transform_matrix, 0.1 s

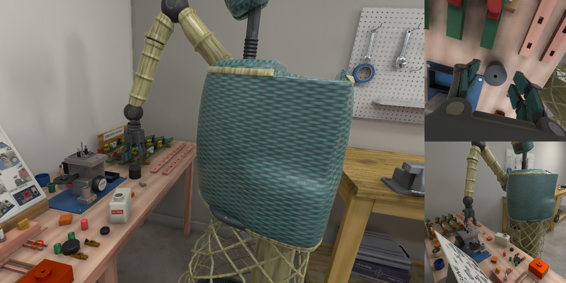R 586 -63 95, 1 -1 -100, -98 -21 0, 69. Base. Camera -151 749 529, 36 -88 -29, -91 -40 7
matrix: 0.212 -0.977 0.005 0.586 -0.977 -0.212 -0.008 -0.063 0.009 -0.003 -1.000 0.095; gripper: 0.069
base: 0.000 0.000 0.000

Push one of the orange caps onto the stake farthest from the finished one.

matrix: 0.211 -0.977 0.004 0.580 -0.977 -0.211 -0.008 -0.054 0.009 -0.003 -1.000 0.084
